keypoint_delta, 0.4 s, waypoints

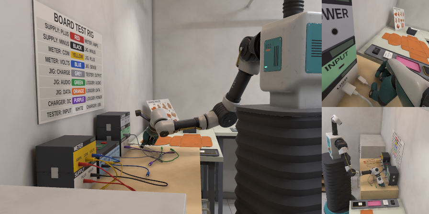R -102 320 1363, -44 90 2, 5 0 100, 8, tips 18 30 107, 18 63 108, 7 44 74, -10 40 66, -21 39 60. Base. Camera 1198, 0 8 100, 100 1 0

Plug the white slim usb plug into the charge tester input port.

R496505483t500500500i500500500m500500500r500500500l501500499 B500500500
